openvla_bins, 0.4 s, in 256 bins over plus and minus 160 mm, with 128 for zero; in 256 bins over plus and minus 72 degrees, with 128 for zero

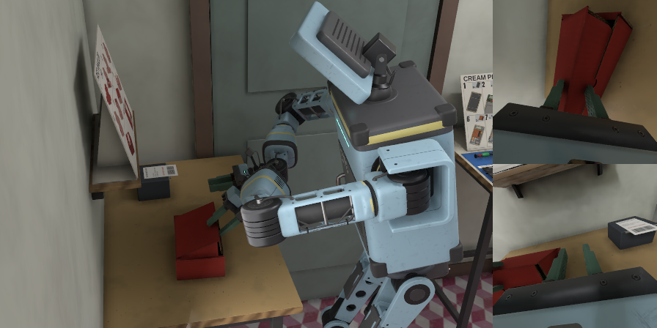R -106 66 1812, -98 19 -8, -16 -49 86, 30. L -85 180 1662, -73 64 25, 67 60 44, 41. Base. Camera 1089, 0 -87 -50

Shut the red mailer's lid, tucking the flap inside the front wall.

128 128 128 128 128 128 70 129 129 128 128 128 129 93 128 128 128
